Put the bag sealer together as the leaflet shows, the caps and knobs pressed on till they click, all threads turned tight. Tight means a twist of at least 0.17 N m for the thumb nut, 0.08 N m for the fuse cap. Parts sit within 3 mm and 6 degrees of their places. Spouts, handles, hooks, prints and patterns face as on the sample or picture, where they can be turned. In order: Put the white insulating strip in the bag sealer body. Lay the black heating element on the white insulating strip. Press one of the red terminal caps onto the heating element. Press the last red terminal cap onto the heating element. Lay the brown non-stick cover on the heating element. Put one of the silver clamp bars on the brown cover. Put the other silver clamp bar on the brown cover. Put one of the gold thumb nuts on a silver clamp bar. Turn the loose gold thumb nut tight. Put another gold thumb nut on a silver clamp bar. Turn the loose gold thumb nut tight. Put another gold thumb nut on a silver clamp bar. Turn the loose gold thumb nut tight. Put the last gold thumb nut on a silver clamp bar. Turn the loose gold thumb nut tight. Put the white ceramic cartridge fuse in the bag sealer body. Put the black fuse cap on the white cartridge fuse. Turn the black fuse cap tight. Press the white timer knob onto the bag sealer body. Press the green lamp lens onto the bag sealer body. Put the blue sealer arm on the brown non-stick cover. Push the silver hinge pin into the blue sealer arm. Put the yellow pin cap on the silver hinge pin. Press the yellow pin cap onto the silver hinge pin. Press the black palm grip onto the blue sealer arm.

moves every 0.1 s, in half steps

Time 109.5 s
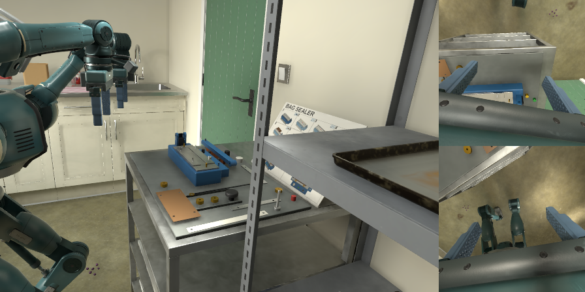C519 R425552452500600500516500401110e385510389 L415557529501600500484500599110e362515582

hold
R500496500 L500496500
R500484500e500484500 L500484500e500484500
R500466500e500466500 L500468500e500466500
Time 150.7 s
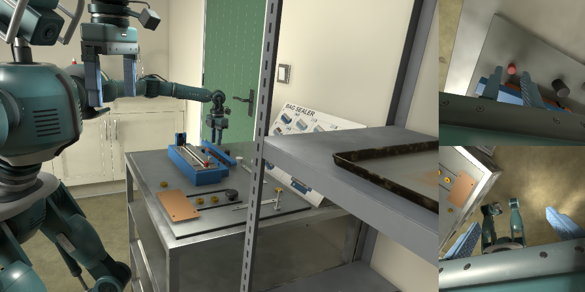C519 R453527394500600500479500402110e393485349 L504610589501600500563500422032e430546577

L501500498
hold
hold
L498508499
L498516499
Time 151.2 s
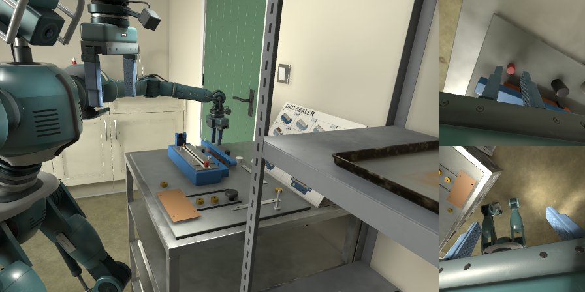C519 R453527394500600500479500402110e393485349 L504611589501600500563500422032e430546577

L497522500499500502500
L500524500
L500522500
L500514500
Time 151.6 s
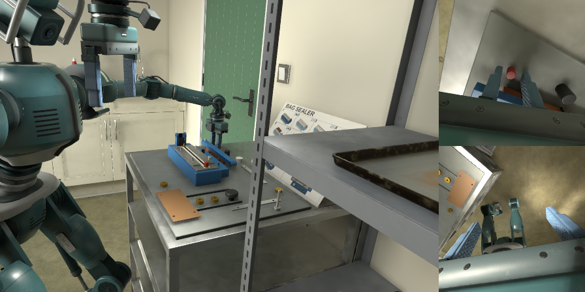C519 R453527394500600500479500402110e393485349 L504616588500600500563500422032e431547576

L500506500
hold
hold
L499500502500500500468
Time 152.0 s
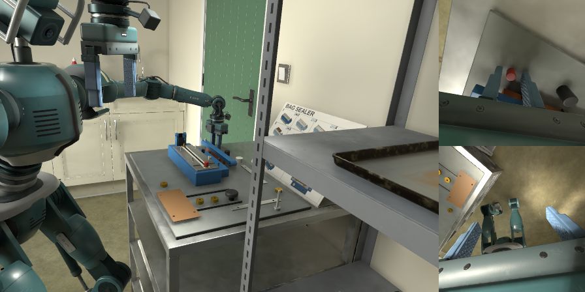C519 R453527394500600500479500402110e393485349 L504616588500600500563500422032e431547576

hold
hold
hold
hold
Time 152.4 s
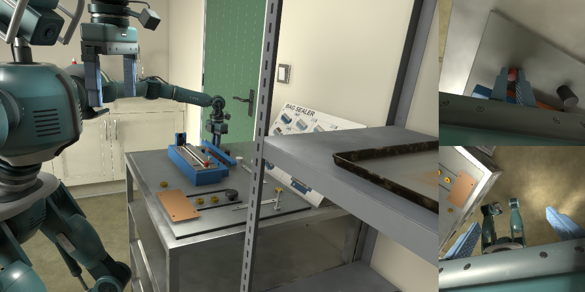C519 R453527394500600500479500402110e393485349 L504616589500600500563500422015e430547576

hold
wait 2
L500488500
L500470500
L500444500
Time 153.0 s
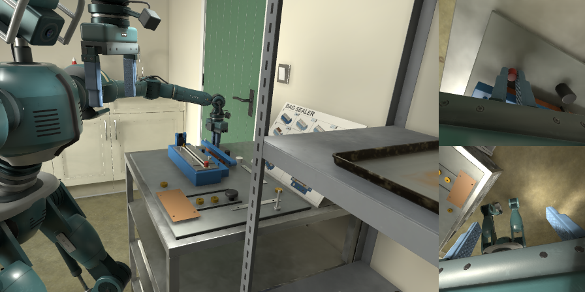C519 R453527394500600500479500402110e393485349 L504613589500600500563500422014e430547577

Re500500500 L497426497e493478505
L488422484500494500500
L474426469500484500500
L458440450499474502500
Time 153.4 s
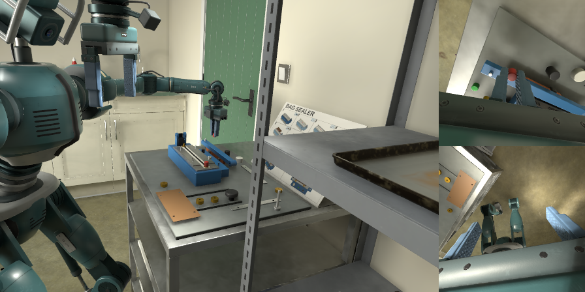C519 R453527394500600500479500402110e393485349 L501597585501600500567500426014e425543579

L446452434499468502500
L440464426499466502500
L438470425499464502500
L438478422499462502500
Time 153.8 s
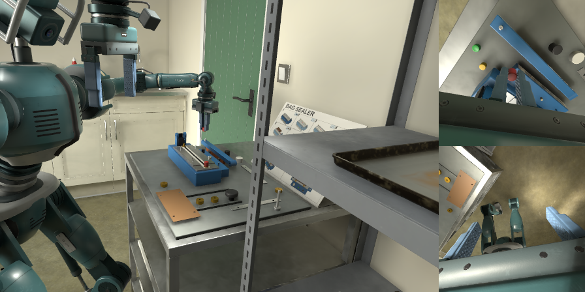C519 R453527394500600500479500402110e393485349 L489588571501600500583499445014e414542583

L438484422499462502500
L438494425499464502500
L441506428499464502500
L453524441499470502500
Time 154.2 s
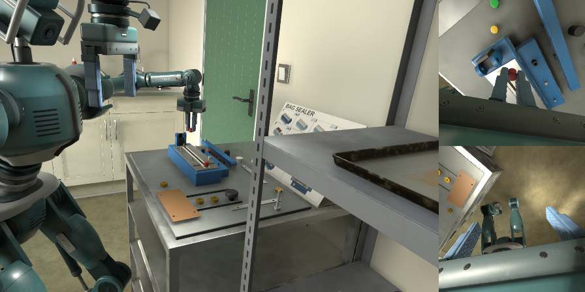C519 R453527394500600500479500402110e393485349 L475587555501600500595499469014e406542585

L467538458499480502500
L483540477499490502500
L494532492
L498518499
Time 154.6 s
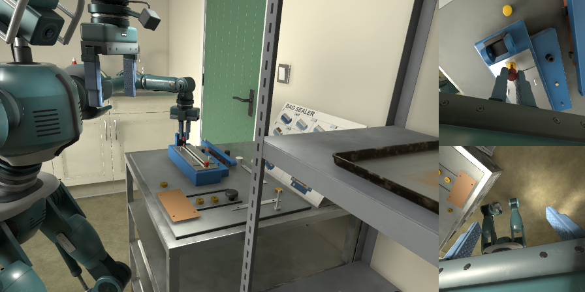C519 R453527394500600500479500402110e393485349 L471594549500600500598500478014e404542585

hold
hold
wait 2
L500504500501498498500
L500508500
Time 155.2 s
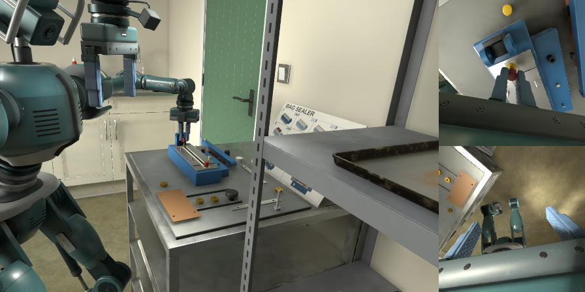C519 R453527394500600500479500402110e393485349 L471595549501600500598499479014e404542585

L500510500
L502508501
L502508501
L500510500
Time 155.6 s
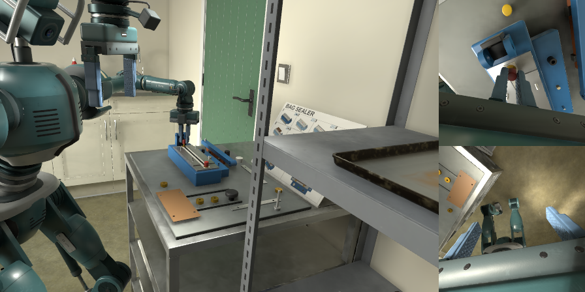C519 R453527394500600500479500402110e393485349 L471597549501600500598499479014e404542585

L498516499
L500520500
L500512500
L500504500
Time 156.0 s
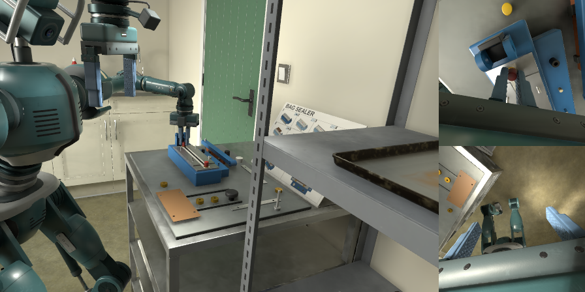C519 R453527394500600500479500402110e393485349 L471599549501600500598499479014e404542585

hold
hold
L500512500
L500518500
L500524500e502506501
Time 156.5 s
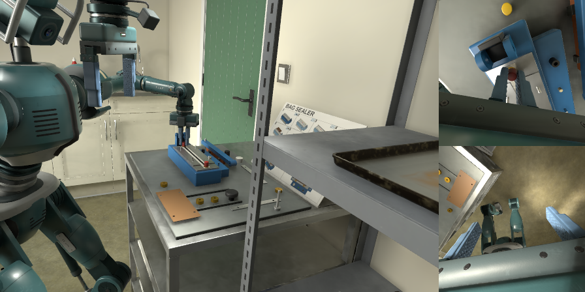C519 R453527393501600500479500402110e393485349 L471599549502600500598499479014e404542585

L500530500e502506501
L500530500e502504501
Le502502501
hold
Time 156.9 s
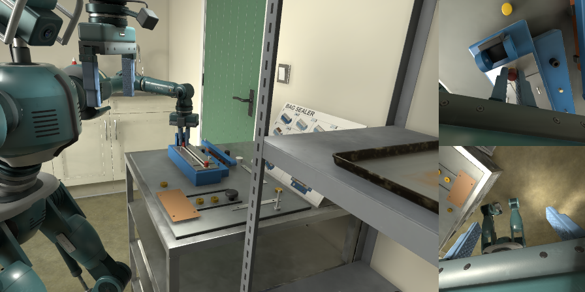C519 R452527393501600500479501402110e393486349 L471600549502600501598498479015e404543585

hold
L500522500
L500514500
L500506500
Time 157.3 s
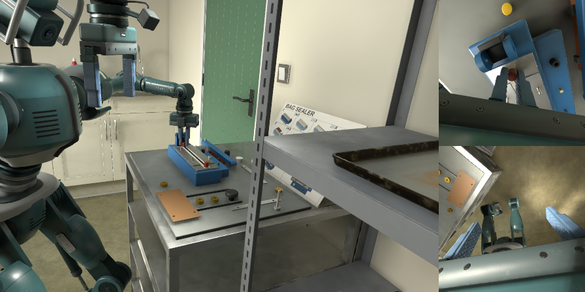C519 R453527393500600500479500402110e393486349 L471600549501600500598499479014e404543585

L500498500
hold
hold
hold
hold
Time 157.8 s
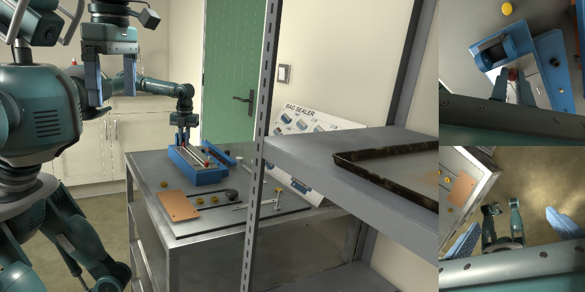C519 R453527394500600500479500402110e393486349 L471600549501600500598499479014e404543585

L500496500500500500510
L500496500500500500508
L500498500
hold
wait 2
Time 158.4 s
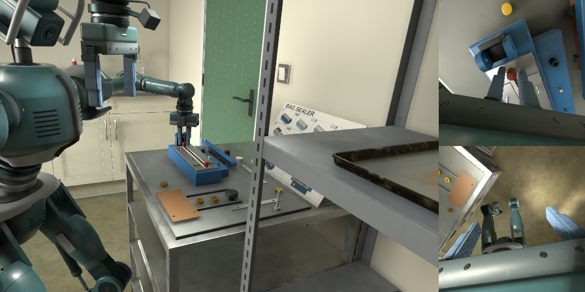C519 R453527394500600500479500402110e393486349 L471599549501600500598499479022e404543585

L500488500
L500474500
L500460497
L498452493500504500500
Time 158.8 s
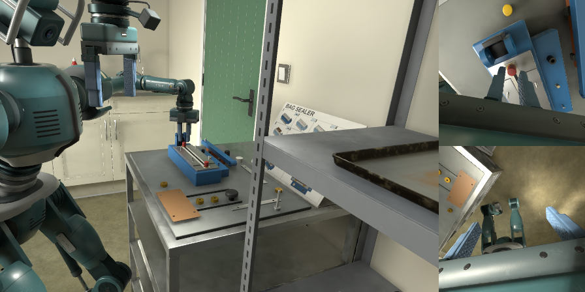C519 R453527394500600500479500402110e393486349 L471594549501600500598499479022e404543585

L500464482500514500500
L502484470500522500540
L504496459500530500540
L504500453500534500540
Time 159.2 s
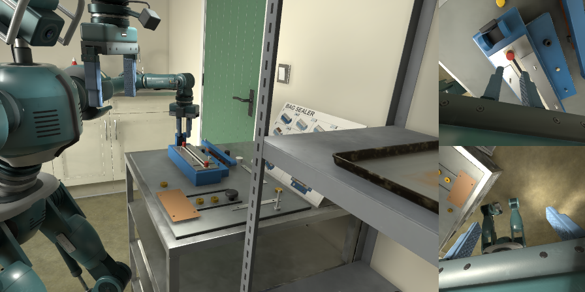C519 R453527394500600500479500402110e393486349 L471589543501600500593499464033e408542584

L504502450500536500540
L504504450500538500540
L502506449499538502539
L502508449499538502500
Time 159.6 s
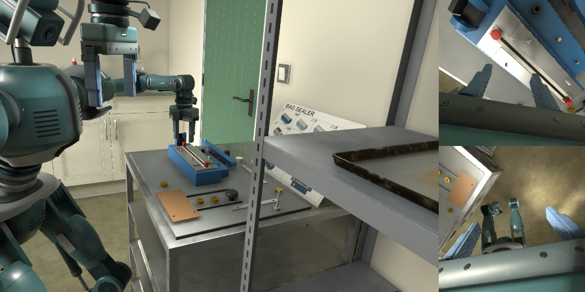C519 R453527394500600500479500402110e393486349 L472590532501600500580499440069e415543583

L504508450500538500500e540494487
L504508450500536500500e540492484
Re500498497 L504508450500536500500e541494483
L503510447500538500500e541500480
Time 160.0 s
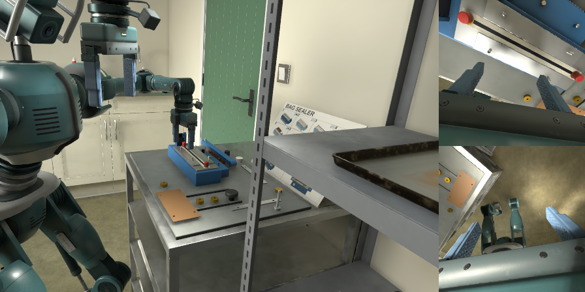C519 R453527394500600500479500402110e393485349 L472592521500600500560500420090e424542579

L505508449500538500500e540500479
L504508450500536500500e541500480
L504508450500536500500e541498477
L502510449500538500500
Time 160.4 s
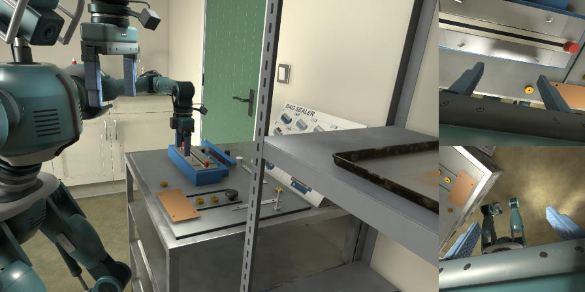C519 R453527394500600500479500402110e393485349 L473594510500600500536500407090e434541574

L502510449500538500500
L504510450499536502500
L504508450497536500500
L504508450498536499500
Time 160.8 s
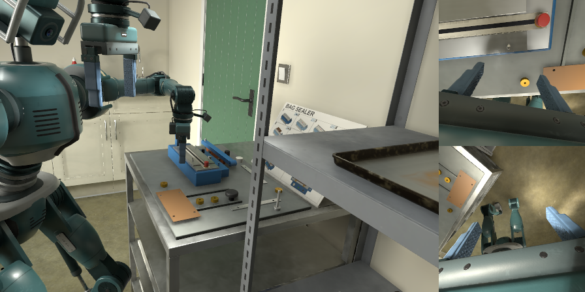C519 R453527394500600500479500402110e393485349 L473596499500600499508499400090e443542568

L504510450500538500500
L504510450500538500500
L502510449500536500500
L504508450500536500500e536500462
